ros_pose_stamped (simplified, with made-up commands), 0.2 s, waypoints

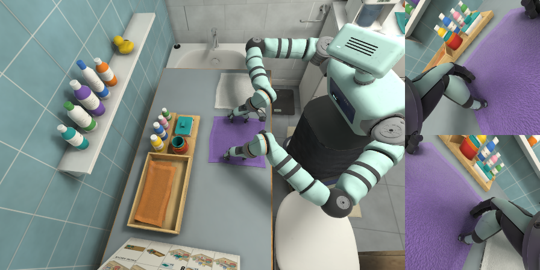R 586 -82 814, 1 0 -100, 93 -36 1, 51, tips 13 8 104, 18 71 105, 3 72 105. L 654 97 814, 0 0 -100, -93 36 -1, 53, tips 13 -6 105, 18 -71 105, 4 -72 105. Base. Camera 780 454 1693, -1 -50 -86, -97 21 -11
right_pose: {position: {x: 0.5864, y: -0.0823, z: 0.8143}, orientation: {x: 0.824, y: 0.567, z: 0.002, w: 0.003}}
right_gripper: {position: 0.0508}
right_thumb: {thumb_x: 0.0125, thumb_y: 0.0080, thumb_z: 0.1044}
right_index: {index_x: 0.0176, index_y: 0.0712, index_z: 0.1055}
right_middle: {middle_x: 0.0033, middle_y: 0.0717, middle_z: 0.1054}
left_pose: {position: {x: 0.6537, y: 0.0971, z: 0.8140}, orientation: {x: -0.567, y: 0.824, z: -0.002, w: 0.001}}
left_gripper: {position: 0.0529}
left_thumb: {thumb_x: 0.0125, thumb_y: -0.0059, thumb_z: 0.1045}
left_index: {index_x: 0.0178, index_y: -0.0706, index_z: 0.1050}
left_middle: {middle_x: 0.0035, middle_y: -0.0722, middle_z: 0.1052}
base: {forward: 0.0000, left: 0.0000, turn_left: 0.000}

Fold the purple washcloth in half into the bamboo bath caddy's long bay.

right_pose: {position: {x: 0.5860, y: -0.0819, z: 0.8114}, orientation: {x: 0.824, y: 0.567, z: 0.000, w: 0.000}}
right_gripper: {position: 0.0347}
right_thumb: {thumb_x: 0.0125, thumb_y: 0.0130, thumb_z: 0.1044}
right_index: {index_x: 0.0177, index_y: 0.0673, index_z: 0.1054}
right_middle: {middle_x: 0.0033, middle_y: 0.0675, middle_z: 0.1054}
left_pose: {position: {x: 0.6539, y: 0.0974, z: 0.8112}, orientation: {x: -0.567, y: 0.823, z: -0.001, w: -0.001}}
left_gripper: {position: 0.0486}
left_thumb: {thumb_x: 0.0126, thumb_y: -0.0068, thumb_z: 0.1045}
left_index: {index_x: 0.0178, index_y: -0.0654, index_z: 0.1050}
left_middle: {middle_x: 0.0035, middle_y: -0.0713, middle_z: 0.1052}
